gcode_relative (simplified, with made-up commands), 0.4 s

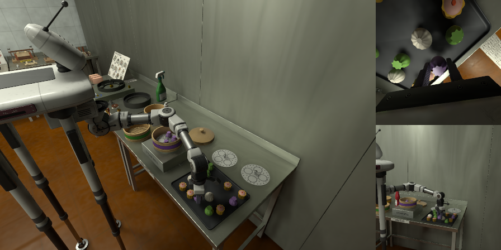R 519 -516 56, 0 0 -100, -55 -84 0, 40. Base. Camera 155 -977 872, 46 69 -56, 83 -56 -1

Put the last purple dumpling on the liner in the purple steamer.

G91 G1 X4.9 Y63.4 Z56.2 A0.0 B0.0 C0.0 S39.7
